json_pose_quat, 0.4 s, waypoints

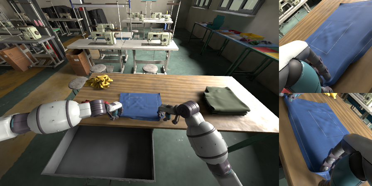R 561 -181 824, -1 0 -100, 81 59 0, 17, tips 21 39 153, 31 77 155, 6 76 154. L 587 168 823, 1 0 -100, -90 43 0, 16, tips 21 -39 153, 30 -76 156, 6 -75 154. Base. Head 0 45. Camera 184 0 1470, 71 0 -71, 0 -100 0
{"right": {"position": [0.561, -0.181, 0.824], "rotation": [0.004, -0.452, -0.892, 0.000], "gripper": 0.017, "thumb": [0.021, 0.039, 0.153], "index": [0.031, 0.077, 0.155], "middle": [0.006, 0.076, 0.154]}, "left": {"position": [0.587, 0.168, 0.823], "rotation": [0.004, -0.532, 0.847, 0.000], "gripper": 0.016, "thumb": [0.021, -0.039, 0.153], "index": [0.030, -0.076, 0.156], "middle": [0.006, -0.075, 0.154]}, "base": [0.000, 0.000, 0.000], "head": [0.000, 0.786]}

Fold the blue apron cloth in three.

{"right": {"position": [0.533, -0.204, 0.825], "gripper": 0.043, "thumb": [0.021, 0.026, 0.153], "index": [0.029, 0.090, 0.154], "middle": [0.006, 0.090, 0.154]}, "left": {"position": [0.562, 0.182, 0.824], "gripper": 0.043, "thumb": [0.022, -0.027, 0.153], "index": [0.030, -0.090, 0.155], "middle": [0.006, -0.090, 0.155]}}
